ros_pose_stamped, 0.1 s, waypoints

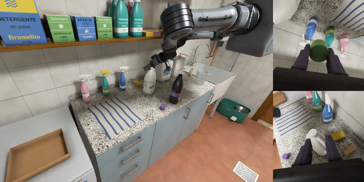R 529 185 1200, 26 73 -63, 94 -33 0, 34. L 428 409 1179, 68 29 -68, -41 91 -2, 42. Base. Camera -248 962 1513, 70 -48 -53, -54 -84 5
right_pose: {position: {x: 0.5289, y: 0.1848, z: 1.1997}, orientation: {x: -0.736, y: -0.523, z: -0.351, w: 0.248}}
right_gripper: {position: 0.0340}
left_pose: {position: {x: 0.4283, y: 0.4092, z: 1.1795}, orientation: {x: -0.195, y: 0.894, z: 0.073, w: 0.395}}
left_gripper: {position: 0.0419}
base: {forward: 0.0000, left: 0.0000, turn_left: 0.000}

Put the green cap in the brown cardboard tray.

right_pose: {position: {x: 0.5285, y: 0.1849, z: 1.1994}, orientation: {x: -0.736, y: -0.523, z: -0.351, w: 0.248}}
left_pose: {position: {x: 0.4273, y: 0.4102, z: 1.1785}, orientation: {x: -0.195, y: 0.895, z: 0.073, w: 0.395}}
left_gripper: {position: 0.0317}
base: {forward: -0.0091, left: 0.0182, turn_left: -0.019}
